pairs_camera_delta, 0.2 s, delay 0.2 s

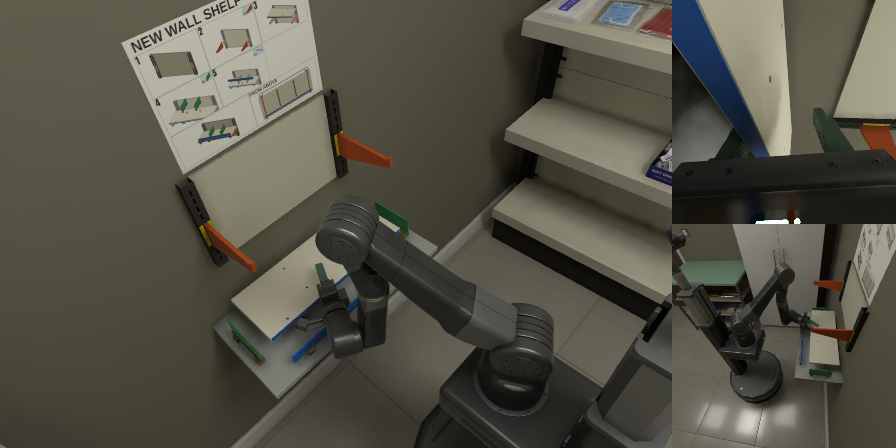R -36 145 1294, -25 -59 77, -21 -74 -64, 66. Base. Camera 1858, -13 -69 -72

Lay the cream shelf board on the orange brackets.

position x=+0 y=-2 z=+1 rotation rx=+0.0 ry=+0.0 rz=-0.1 | base forward=+0 left=+0 turn_left=+0.0
